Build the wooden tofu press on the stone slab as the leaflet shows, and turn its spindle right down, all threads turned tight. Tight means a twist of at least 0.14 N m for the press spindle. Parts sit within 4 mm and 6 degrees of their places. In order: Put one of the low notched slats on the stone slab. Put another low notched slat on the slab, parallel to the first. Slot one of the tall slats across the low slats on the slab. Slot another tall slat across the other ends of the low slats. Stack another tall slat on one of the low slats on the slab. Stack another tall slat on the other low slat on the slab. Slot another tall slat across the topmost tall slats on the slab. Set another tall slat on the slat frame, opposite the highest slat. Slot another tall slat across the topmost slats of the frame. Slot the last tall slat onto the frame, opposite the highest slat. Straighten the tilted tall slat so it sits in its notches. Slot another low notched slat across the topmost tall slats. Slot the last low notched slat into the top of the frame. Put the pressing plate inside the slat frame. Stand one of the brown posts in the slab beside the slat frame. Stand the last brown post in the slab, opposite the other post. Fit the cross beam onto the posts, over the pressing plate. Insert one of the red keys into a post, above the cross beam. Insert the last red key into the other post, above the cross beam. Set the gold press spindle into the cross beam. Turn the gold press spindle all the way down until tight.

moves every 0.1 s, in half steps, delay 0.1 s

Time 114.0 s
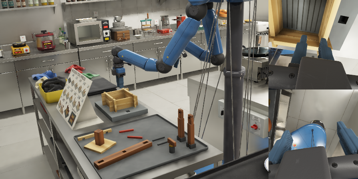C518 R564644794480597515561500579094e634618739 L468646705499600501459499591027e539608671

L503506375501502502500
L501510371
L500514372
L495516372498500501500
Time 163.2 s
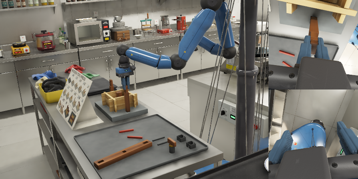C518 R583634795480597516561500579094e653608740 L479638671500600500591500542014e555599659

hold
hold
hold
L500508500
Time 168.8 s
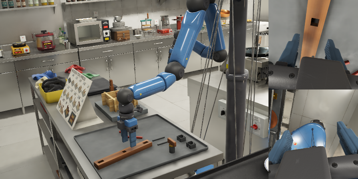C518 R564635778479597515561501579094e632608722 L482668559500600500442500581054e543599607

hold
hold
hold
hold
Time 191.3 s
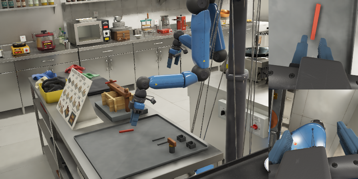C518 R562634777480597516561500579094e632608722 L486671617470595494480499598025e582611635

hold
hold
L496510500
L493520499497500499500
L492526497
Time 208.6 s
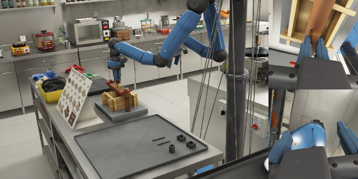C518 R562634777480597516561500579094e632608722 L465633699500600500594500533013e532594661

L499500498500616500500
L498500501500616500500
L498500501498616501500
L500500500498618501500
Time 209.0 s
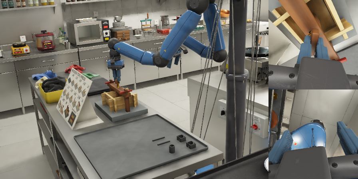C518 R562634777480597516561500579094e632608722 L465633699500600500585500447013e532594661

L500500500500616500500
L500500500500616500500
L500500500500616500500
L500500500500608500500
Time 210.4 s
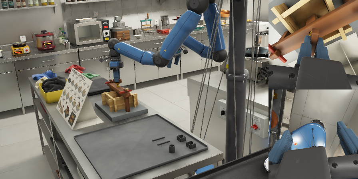C518 R562634777480597516561500579094e632608722 L465633699500600500472500404026e532594661

L502500499500500500530
hold
hold
L500498500
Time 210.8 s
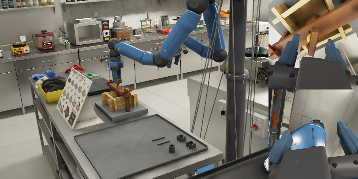C518 R562634777480597516561500579094e632608722 L465633699500600500472500404063e532594661

hold
hold
L500500500500494500500
L500500500500486500500
L500500500500472500500
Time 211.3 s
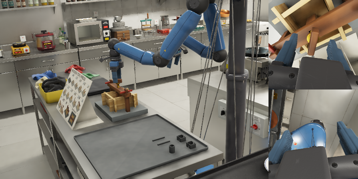C518 R562634777480597516561500579094e632608722 L465633699500600500475500403063e532594661

L500500500500452500500
L499500498500424500500
L499500498500400500500
L502500499500390500500
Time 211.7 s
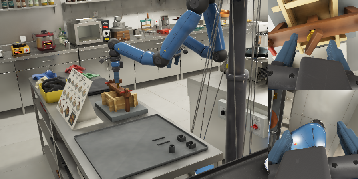C518 R562634777480597516561500579094e632608722 L465633699500600500521500402063e532594661

L502500499500388500500
L502500499500388500500
L500500500500388500500
L500502500500388500500
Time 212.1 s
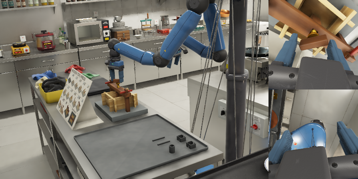C518 R562634777480597516561500579094e632608722 L465633699500600500587500452063e532594661

L500500500498388501500
L502500499500388500500
L502500499500388500500
L502502499500388500500
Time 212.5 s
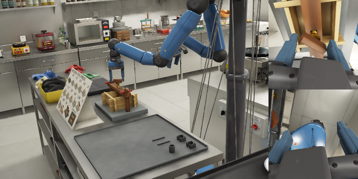C518 R562634777480597516561500579094e632608722 L465634699500600500594500535063e533594661

L500500500500388500500
L500500500500388500500
L500500500500388500500
L501500502500388500500
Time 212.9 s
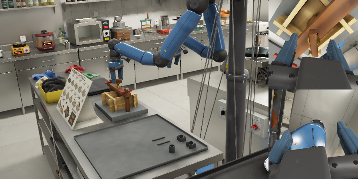C518 R562634777480597516561500579094e632608722 L465634699500600500535500594063e532594661

L501500502500388500500
L500502500500390500500
L500502500500390500500
L500500500500388500500
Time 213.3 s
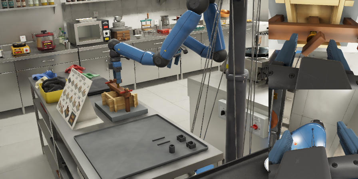C518 R562634777480597516561500579094e632608722 L465634699501600500452501588063e532594661

L500500500501386502500
L500500500501388502500
L500500500500388500500
L500500500500388500500
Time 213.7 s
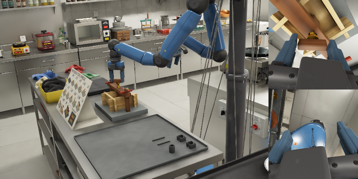C518 R562634777480597516561500579094e632608722 L465634699500600500402500521063e532594661

L500500500500388500500
L500500500500388500500
L500500500500396500460
L500500500501436502460
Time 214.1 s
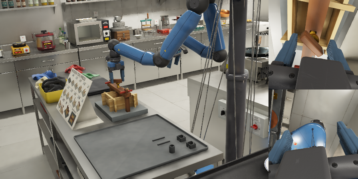C518 R562634777480597516561500579094e632608722 L465635699501600500420501440063e532594661

L500500500501478502460
hold
L500500500500500500460
L500500500499500498460
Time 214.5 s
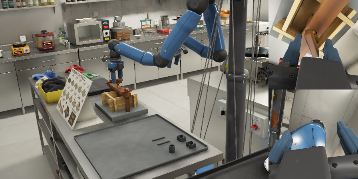C518 R562634777480597516561500579094e632608722 L465635699500600501432500426033e533594660

hold
hold
L500500500500502500500
L500500500500506500500
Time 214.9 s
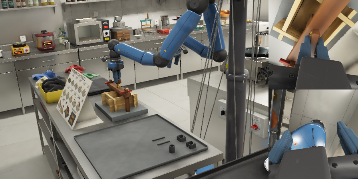C518 R562634777480597516561500579094e632608722 L465635699500600501432501426013e532594661

L502502499500514500500
L502502499500530500500
L500502500500548500500
L500504500500574500500
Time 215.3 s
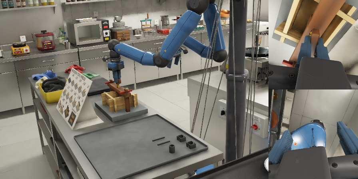C518 R562634777480597516561500579094e632608722 L465635699500600501421501439013e532594661

L500504500500600500500
L502504499500610500500
L502504499500612500500
L499504498500614500500
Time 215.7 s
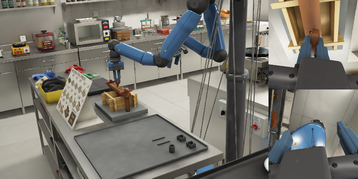C518 R562634777480597516561500579094e632608722 L465635699500600501400500509013e533594661

L499504498500614500500
L499504498500612500500
L499504498498612501500
L499504498498612501500
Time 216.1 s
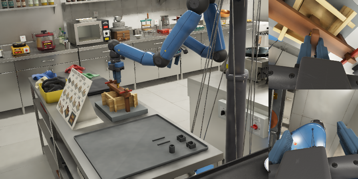C518 R562634777480597516561500579094e632608722 L465635699501600501442500581013e532594661

L500504500500614500500
L500504500500614500500
L499504498500612500500
L499504498500612500500
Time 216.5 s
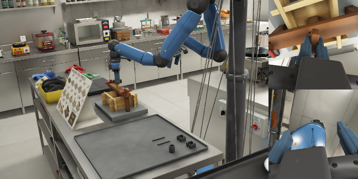C518 R562634777480597516561500579094e632608722 L465635699501600500523500597013e533594660

L498504501500614500500
L498504501501614502500
L498504501501614502500
L498504501501614502500
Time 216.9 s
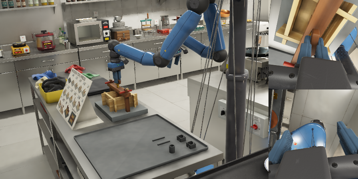C518 R562634777480597516561500579094e632608722 L465636699501600500589499546013e533594660

L498504501501612502500
L498504501500612500500
L498504501500614500500
L498504501501614502500
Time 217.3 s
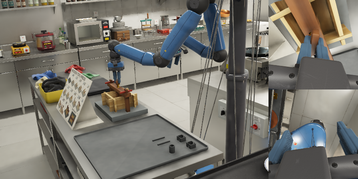C518 R562634777480597516561500579094e632608722 L465636699500600500593499462013e533594661

L498504501501612502500
L499504503500612500500
L501504502500614500500
L500504500500614500500
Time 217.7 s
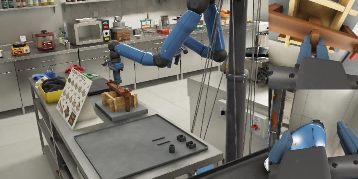C518 R562634777480597516561500579094e632608722 L465636699500600500542500409013e533594661

L500504500500604500500
L500502500500566500500
hold
L500502500500504500500
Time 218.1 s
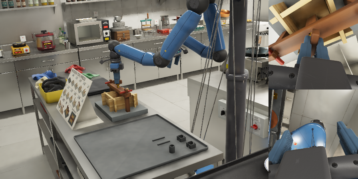C518 R562634777480597516561500579094e632608722 L465636699500600500472500404013e533594660

hold
L500502500500500500540
L500502500500500500540
L500502500500500500540
L500502500500500500540
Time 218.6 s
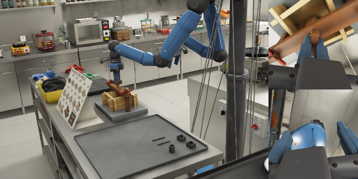C518 R562634777480597516561500579094e632608722 L465636699500600500471500404015e533594660

L500502500500500500540
L500500500500500500533
hold
hold
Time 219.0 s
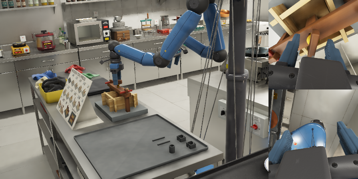C518 R562634777480597516561500579094e632608722 L465637699500600500471500404063e533594660

L500498500500498500500
L500500500500494500500
L500500500500486500500
L500500500500470500500
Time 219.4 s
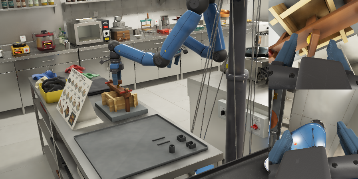C518 R562634777480597516561500579094e632608722 L465637699500600500476500403063e533594660

L500498500500452500500
L500498500500426500500
L501500497500402500500
L501500497500390500500
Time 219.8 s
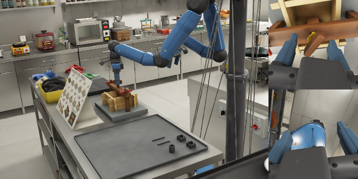C518 R562634777480597516561500579094e632608722 L465636699500600500530500405063e533594660

L500500500500388500500
L500498500500388500500
L500498500500388500500
L500500500500388500500
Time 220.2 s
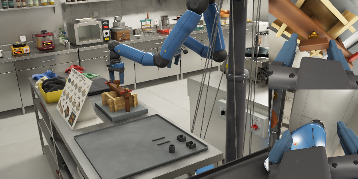C518 R562634777480597516561500579094e632608722 L465636699500600500592500461063e533594660

L502500499500388500500
L502500499500388500500
L502500499500388500500
L500498500500388500500
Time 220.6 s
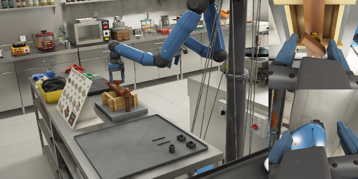C518 R562634777480597516561500579094e632608722 L465636699500600500590500544063e533594660

L500498500500388500500
L500500500500388500500
L502500499500388500500
L502498499500388500500
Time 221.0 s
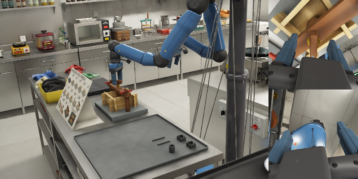C518 R562634777480597516561500579094e632608722 L465636699500600500525500597063e533594660

L500500500502388499500
L500500500502388499500
L500500500500388500500
L501498502500388500500
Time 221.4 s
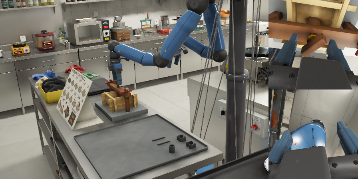C518 R562634777480597516561500579094e632608722 L465636699501600500443500582063e533594660

L501498502500388500500
L500500500500388500500
L500500500500388500500
L500500500500388500500
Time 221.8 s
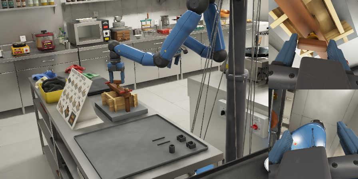C518 R562634777480597516561500579094e632608722 L465636699500600500401500511063e533594660

L500498500500388500500
L500498500500388500500
L500498500500396500460
L500500500500434500460
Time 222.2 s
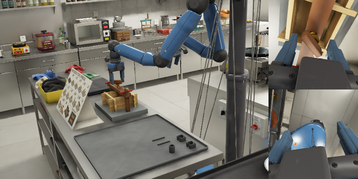C518 R562634777480597516561500579094e632608722 L465636699500600501425501434063e533594660

L500500500500478500460
hold
L500500500500500500460
L500500500500500500460
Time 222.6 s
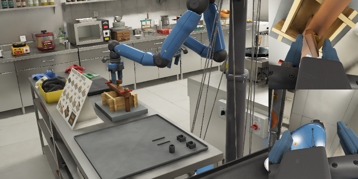C518 R562634777480597516561500579094e632608722 L465636699500600501432501426028e533594660

L500500500500500500472
hold
hold
L500500500500506500500
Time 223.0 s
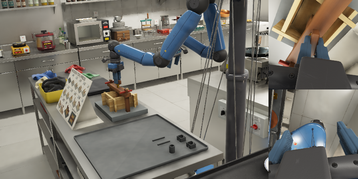C518 R562634777480597516561500579094e632608722 L465636699500600501432501426013e533594660

L500502500500514500500
L502502499500530500500
L502502499500548500500
L500502500500576500500
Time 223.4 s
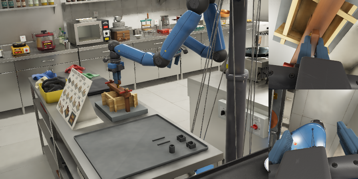C518 R562634777480597516561500579094e632608722 L465636699500600501418501443013e533594660

L500502500500600500500
L501502497500610500500
L501502497500612500500
L500502500500612500500
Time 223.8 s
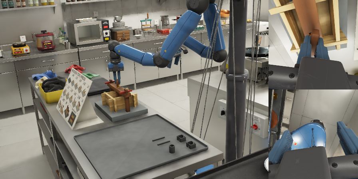C518 R562634777480597516561500579094e632608722 L465636699501600501402500520013e533594660

L500504500500612500500
L499502498500612500500
L499502498500612500500
L499502498500612500500
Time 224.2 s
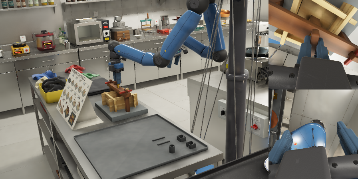C518 R562634777480597516561500579094e632608722 L465637699501600501451500587013e533594660

L499502498500612500500
L500504500499612503500
L500504500499612503500
L500504500500612500500
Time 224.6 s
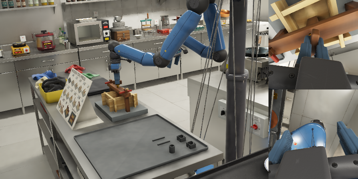C518 R562634777480597516561500579094e632608722 L465637699501600500534500594013e533594660

L497504499500612500500
L497502499500614500500
L498504501500614500500
L498504501500612500500
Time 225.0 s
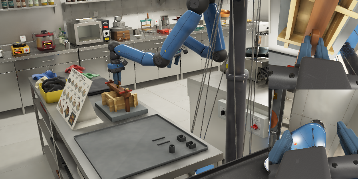C518 R562634777480597516561500579094e632608722 L465637699501600500594499535013e533594660

L498504501501612502500
L498504501501612502500
L499502503500612500500
L499502503500612500500
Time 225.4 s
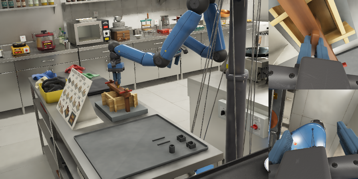C518 R562634777480597516561500579094e632608722 L465637699500600500588500453013e533594660

L498502501501614502500
L500504500500612500500
L501502502500612500500
L501502502500612500500
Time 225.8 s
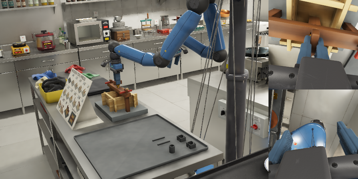C518 R562634777480597516561500579094e632608722 L465638699500600500521500402013e533594660

L500502500500604500500
L500502500500564500500
L500502500500524500500
hold
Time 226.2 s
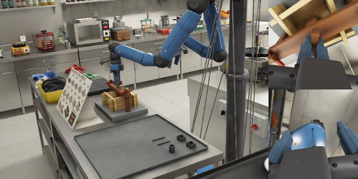C518 R562634777480597516561500579094e632608722 L465638699500600500471500404013e533594660

hold
L500502500500498500540
L500502500500498500540
L500502500500500500540
L500502500500500500540
L500502500500498500540
L500502500500498500540
L500502500500500500540
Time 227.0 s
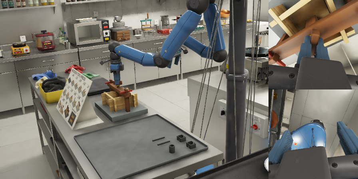C518 R562634777480597516561500579094e632608722 L465638699500600500471500404026e533595660

L500500500500500500530
L500498500
hold
hold
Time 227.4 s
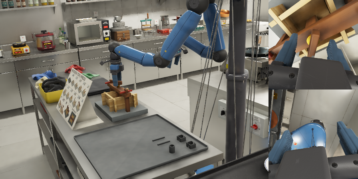C518 R562634777480597516561500579094e632608722 L465638699500600500471500404063e533595660

L500500500500494500500
L500500500500486500500
L500500500500470500500
L500498500500452500500
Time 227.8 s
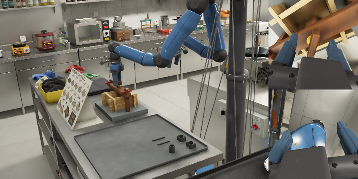C518 R562634777480597516561500579094e632608722 L465638699500600500479500402063e533594660

L499498498500426500500
L499500498500400500500
L500500500500390500500
L500500500500388500500
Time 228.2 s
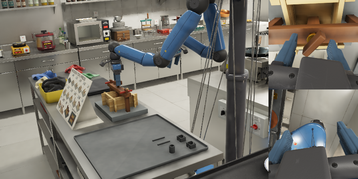C518 R562634777480597516561500579094e632608722 L465638699500600500541500409063e533594660

L502498499500388500500
L502498499500388500500
L500500500500388500500
L500500500500388500500
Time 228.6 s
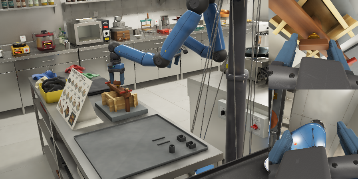C518 R562634777480597516561500579094e632608722 L465638699500600500596500471063e533594660

L502500499500388500500
L502500499500388500500
L500500500500388500500
L500498500500388500500
